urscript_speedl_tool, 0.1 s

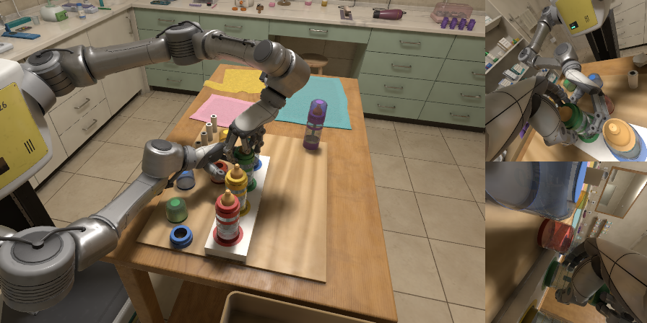R 11 569 625, 88 39 -28, 30 0 95, 48, tips 13 18 134, 25 82 135, 7 82 135, -11 81 131. L 17 490 623, 0 100 0, 83 0 56, 57, tips 12 -13 134, 26 -86 136, 7 -86 136, -11 -47 60. Base. Camera 1499, 1 64 77, 100 -2 0

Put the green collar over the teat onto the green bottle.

speedl(in_tool([0.000, -0.004, 0.005, 0.00, 0.00, 0.00]), a=5) # right
rq_move(174) # right
set_thumb([0.000, 0.000, 0.000]) # right
set_index([0.000, 0.000, 0.000]) # right
set_middle([0.000, 0.000, 0.000]) # right
set_ring([0.000, 0.000, 0.000]) # right
speedl(in_tool([-0.001, 0.006, 0.003, -0.09, 0.02, -1.83]), a=5) # left
rq_move(110) # left
set_thumb([0.000, 0.000, 0.000]) # left
set_index([0.000, -0.010, 0.000]) # left
set_middle([0.000, 0.000, 0.000]) # left
set_ring([0.000, 0.021, 0.040]) # left
set_base([0.000, 0.000, 0.00])
